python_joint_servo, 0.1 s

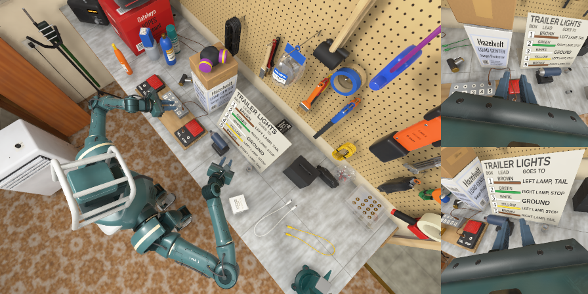R joints 112 68 -99 132 -118 53 55, 486 -180 278, 76 33 -56, 39 -92 -2, 22. L joints 61 62 -34 132 63 -81 -140, 474 220 299, 76 -24 -60, -32 -95 -2, 22. Torso joints 504. Base. Camera 280 -354 1274, 22 24 -95, 74 -67 0
right.servo_j([1.948, 1.185, -1.730, 2.297, -2.065, 0.917, 0.959])
right.gripper.move(0.022)
left.servo_j([1.057, 1.083, -0.594, 2.306, 1.093, -1.415, -2.452])
left.gripper.move(0.022)
torso.move(0.504)
base.move(0.000, 0.000, 0.000)

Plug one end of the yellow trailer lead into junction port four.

right.servo_j([1.948, 1.186, -1.730, 2.297, -2.065, 0.915, 0.958])
left.servo_j([1.058, 1.081, -0.595, 2.306, 1.091, -1.418, -2.451])
base.move(0.000, -0.003, 0.000)
